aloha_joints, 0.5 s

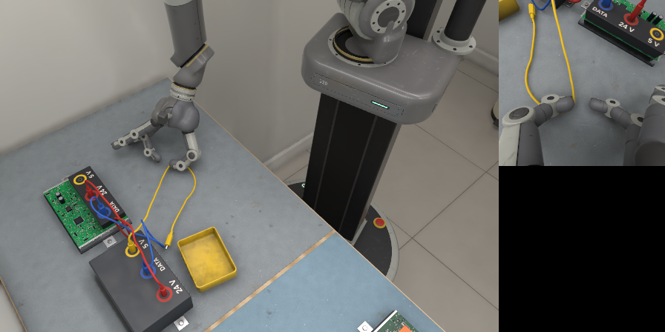R joints 44 54 -22 128 -53 -60 109, 374 -335 859, 58 3 -82, 18 -98 9, 23, tips 0 -25 159, 30 123 158, 0 22 160, -30 122 159. Torso joints 875. Camera 848 218 1701, -54 -34 -77, -54 84 1
[0.762, 0.942, -0.390, 2.227, -0.922, -1.048, 1.905, 0.15, 0.000, -0.025, 0.159, 0.030, 0.123, 0.158, 0.000, 0.022, 0.160, -0.030, 0.122, 0.159, 0.875]

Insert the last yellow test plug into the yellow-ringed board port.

[0.828, 0.976, -0.427, 2.135, -1.067, -1.096, 1.949, 0.14, 0.000, -0.023, 0.158, 0.030, 0.125, 0.157, 0.000, 0.023, 0.160, -0.030, 0.125, 0.157, 0.874]
